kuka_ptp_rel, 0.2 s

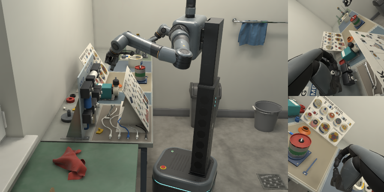R joints -16 44 12 129 54 -72 -5, 457 -361 201, 2 2 -100, 93 37 3, 1, tips 17 32 107, 25 56 109, 6 44 65, -13 42 59. L joints -45 68 51 127 106 -64 -53, 398 445 316, 25 10 -96, -57 82 -7, 7, tips 17 -28 108, 25 -59 109, 6 -44 68, -13 -41 61. Torso joints 753. Base. Camera -447 2035 949, 34 -85 -41, -93 -37 1

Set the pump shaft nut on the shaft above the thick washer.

R: PTP_REL {A1 0.04, A2 0.07, A3 0.13, A4 0.02, A5 0.15, A6 -0.10, A7 0.02}
R: GRIP(0.0)
L: PTP_REL {A1 3.03, A2 6.88, A3 -6.62, A4 1.93, A5 -0.02, A6 5.10, A7 3.09}
L: GRIP(0.0)
L: SET_thumb({thumb_x 0.5, thumb_y -1.4, thumb_z -1.2})
SET_torso({t1 -1.0})
